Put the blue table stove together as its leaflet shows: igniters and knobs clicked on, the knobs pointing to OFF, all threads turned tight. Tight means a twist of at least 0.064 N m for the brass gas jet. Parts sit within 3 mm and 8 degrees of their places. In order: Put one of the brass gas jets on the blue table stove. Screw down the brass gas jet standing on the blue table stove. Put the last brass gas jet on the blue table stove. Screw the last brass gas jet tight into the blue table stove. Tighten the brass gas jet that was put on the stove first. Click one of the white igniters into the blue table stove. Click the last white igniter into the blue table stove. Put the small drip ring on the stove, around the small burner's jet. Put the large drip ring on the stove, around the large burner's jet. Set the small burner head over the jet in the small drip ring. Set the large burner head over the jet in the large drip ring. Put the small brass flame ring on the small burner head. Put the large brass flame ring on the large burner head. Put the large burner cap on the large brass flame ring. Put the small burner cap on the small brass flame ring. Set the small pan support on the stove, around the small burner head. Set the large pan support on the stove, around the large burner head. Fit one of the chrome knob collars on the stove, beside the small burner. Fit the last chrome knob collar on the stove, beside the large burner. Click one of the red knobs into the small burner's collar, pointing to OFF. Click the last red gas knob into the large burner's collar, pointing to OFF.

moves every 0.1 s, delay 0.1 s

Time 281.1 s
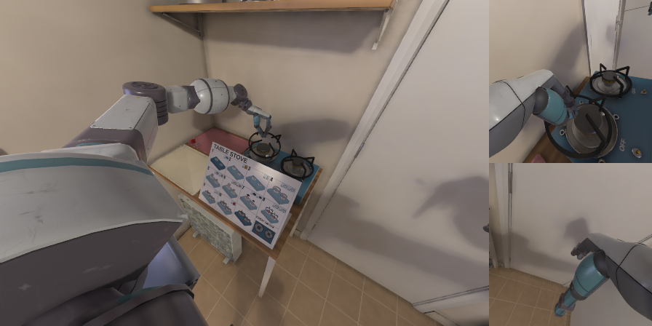C542 R661610291500600500570500571119t521486652i530630654m506630654e647555155 L525624447513595471403506476000t526447651i533437654m506436653e423552375 E545542

L498501497500497500500
L496500498i497518492m500505497
L497501500500501500500t502481492
L500500502501503500500
L502500503i501519492
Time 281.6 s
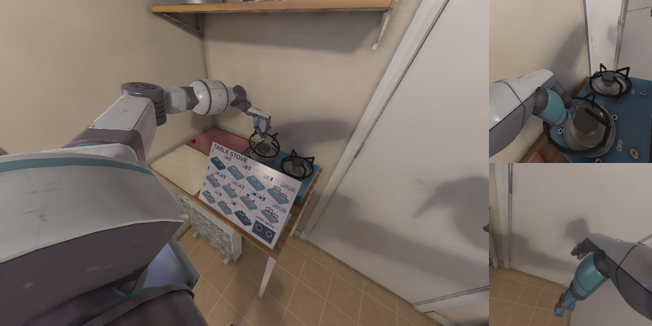C542 R661610291500600500570500571119t521486652i530630654m506630654e647555156 L524625446513595471403506475000t521447651i528435655m506437653e422552375 E545542

L502500502500499500500
L501500500500497500500
L500500498500498500500
L500501498500500500500
L500501499500501500500
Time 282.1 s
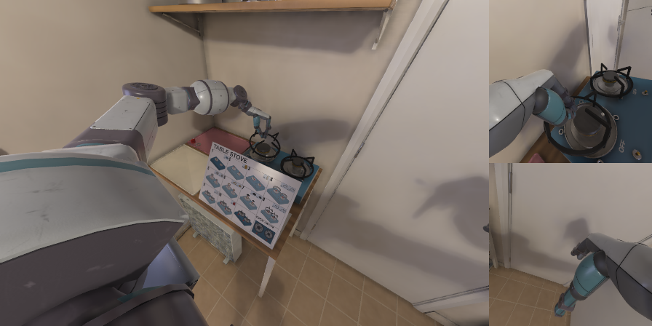C542 R661610291500600500570500571119t521486652i530630654m506630654e647555155 L525625447514595471404506474000t522447651i531436655m506437653e421552375 E545542

L500500500
hold
hold
hold
L500499500502501502500
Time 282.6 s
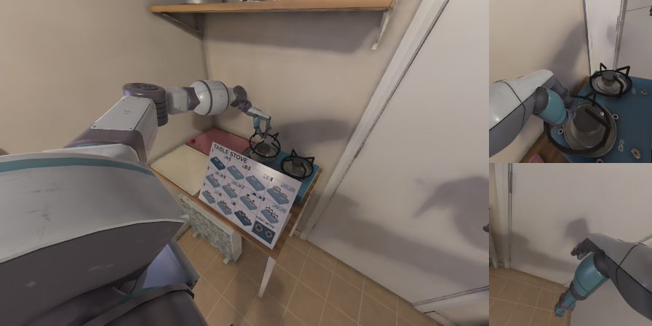C542 R661610291500600500570500571119t521486652i530630654m506630654e647555155 L524625446513595471403506475000t522447651i531436655m506437653e422552375 E545542

L501498502504502505500
L502498503505503506500
L504499501504503504500
L502501498
L499501496500498500500
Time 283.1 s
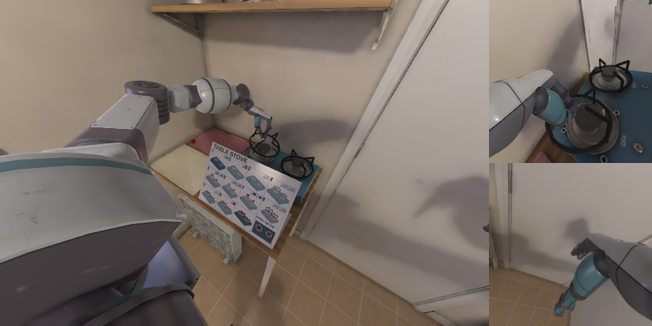C542 R661610291500600500570500571119t521486652i530630654m506630654e647555155 L525625447507597476402501479000t522447651i531436655m506437653e423551376 E545542

L496500497
L496500498
L498500500500501500500
L499500503500502500500
L501500504
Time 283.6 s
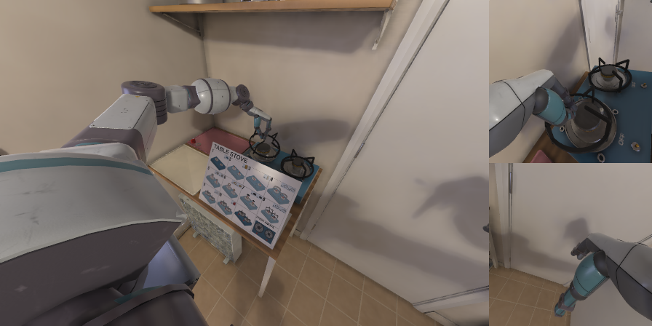C542 R661610291500600500570500571119t521486652i530630654m506630654e647555156 L524626446507597476403501477000t522447651i531436655m506438653e422551375 E545542

L502500503500499500500
L502500500500498500500
L502500498
L501500497501500500500
L500500498
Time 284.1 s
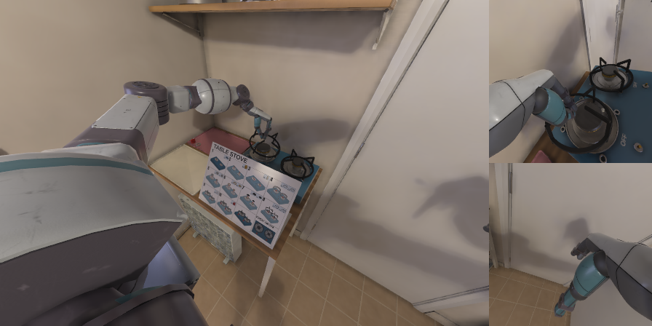C542 R661610291500600500570500571119t521486652i530630654m506630654e647555155 L524626447507597475403501477000t522447651i531436655m506438652e423551376 E545542

L500500499500501500500
hold
hold
L500499500
hold
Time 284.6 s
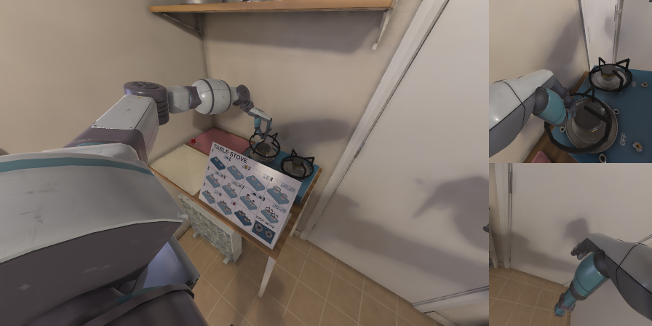C542 R661610291500600500570500571119t521486652i530630654m506630654e647555155 L524627447507597476402501478000t522446651i531436655m506438652e423551375 E545542

hold
L500500501499499498500
L500501503497499497500
L501502503498500497500
L504500500499501498500
L501500496500500500500
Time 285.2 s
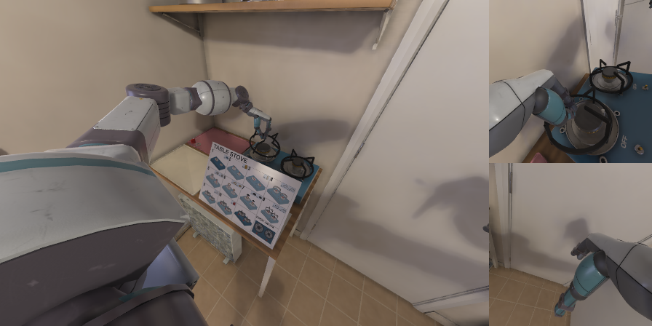C542 R661610291500600500570500571119t521486652i530630654m506630654e647555155 L525627447510596473403504478000t521446651i531436655m506439652e424553376 E545542

L498499495500498500500
L495499496
L495500499
L497501503500502500500
L499500505500503500500
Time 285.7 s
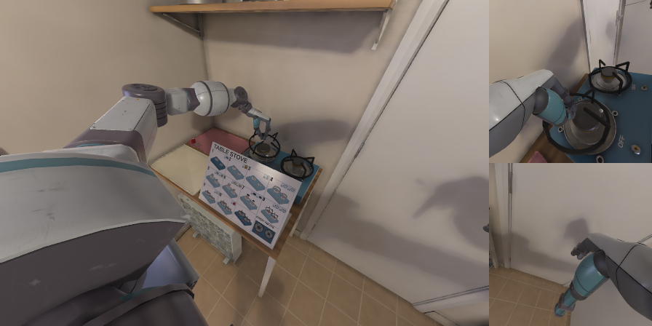C542 R661610291500600500570500571119t521486652i530630654m506630654e647555156 L524627446510596473403504477000t521446651i531436655m506439652e422553375 E545542

L502500505500501500500
L503500503500498500500
L503500499
L502500496
hold
